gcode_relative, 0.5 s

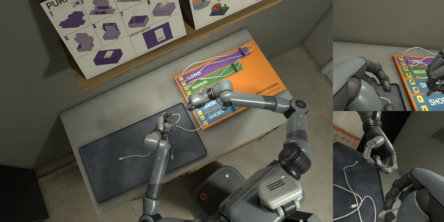R 571 -97 143, 7 37 -92, 54 77 35, 0, tips 15 34 108, 24 49 109, 6 45 64, -14 43 56. L 577 22 157, -28 -71 -65, -96 21 19, 9, tips 17 -28 108, 26 -64 109, 6 -43 75, -13 -40 66. Base. Camera 286 218 1508, 25 -14 -96, -63 -77 -5

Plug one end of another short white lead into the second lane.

T1 G91 G1 X13.8 Y-40.0 Z-36.4 A-19.4 B4.2 C0.4 S0.0
T2 G91 G1 X19.6 Y51.8 Z-34.7 A-1.4 B-0.6 C-13.4 S9.7
